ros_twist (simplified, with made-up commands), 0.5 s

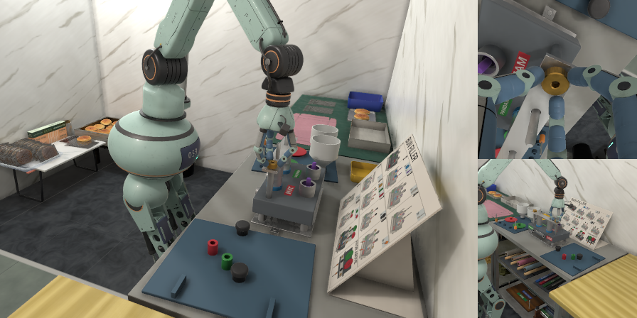R 441 -226 197, 0 0 -100, -100 7 0, 29, tips 0 -23 147, 18 10 146, -21 11 147. Base. Camera 604 -993 543, -29 87 -41, 94 34 5

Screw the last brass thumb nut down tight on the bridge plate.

twist: {linear: {x: 0.000, y: -0.001, z: 0.003}, angular: {x: 0.01, y: 0.00, z: 2.01}}
gripper: {position: 0.034}
thumb: {thumb_x: 0.000, thumb_y: 0.000, thumb_z: 0.000}
index: {index_x: 0.001, index_y: 0.002, index_z: 0.000}
middle: {middle_x: 0.000, middle_y: 0.000, middle_z: 0.000}
cmd_vel: {linear: {x: 0.000, y: 0.000}, angular: {z: 0.000}}
